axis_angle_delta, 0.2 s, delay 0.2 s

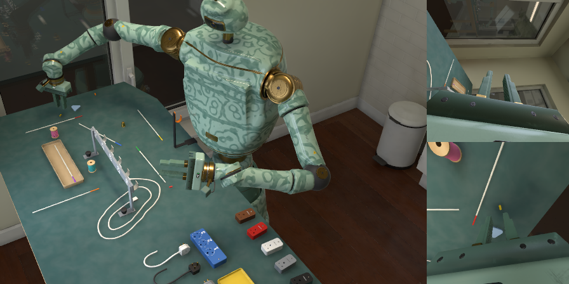R 326 -702 56, 1 0 -100, 28 -96 0, 24. L 543 113 315, 60 -79 11, -25 -6 97, 24. Base. Camera 1352 904 1359, -62 -46 -64, -61 79 3

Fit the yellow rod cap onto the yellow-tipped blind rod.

right position: 0.2 -0.3 -1.1
left position: 0.0 0.0 0.0
base: 0.0 0.0 0.0
